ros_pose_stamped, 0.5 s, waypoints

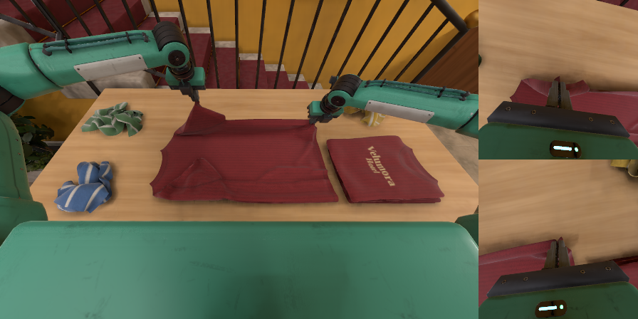R 633 -317 894, 37 0 -93, 0 -100 0, 3. L 633 163 1010, 34 0 -94, -1 -100 0, 3. Base. Head 0 57. Camera 125 -1 1383, 54 0 -84, 0 -100 0
right_pose: {position: {x: 0.6334, y: -0.3167, z: 0.8939}, orientation: {x: 0.982, y: 0.000, z: 0.187, w: 0.001}}
right_gripper: {position: 0.0032}
left_pose: {position: {x: 0.6327, y: 0.1626, z: 1.0097}, orientation: {x: -0.985, y: 0.004, z: -0.170, w: 0.000}}
left_gripper: {position: 0.0029}
base: {forward: 0.0000, left: 0.0000, turn_left: 0.000}
head: {pan: 0.002, tilt: 1.001}

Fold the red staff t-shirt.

right_pose: {position: {x: 0.6339, y: -0.3170, z: 0.8932}, orientation: {x: 0.982, y: 0.000, z: 0.187, w: 0.001}}
right_gripper: {position: 0.0017}
left_pose: {position: {x: 0.6343, y: 0.1620, z: 1.0100}, orientation: {x: -0.985, y: 0.004, z: -0.170, w: 0.000}}
left_gripper: {position: 0.0017}
base: {forward: 0.0001, left: -0.0001, turn_left: 0.000}
head: {pan: 0.002, tilt: 0.999}
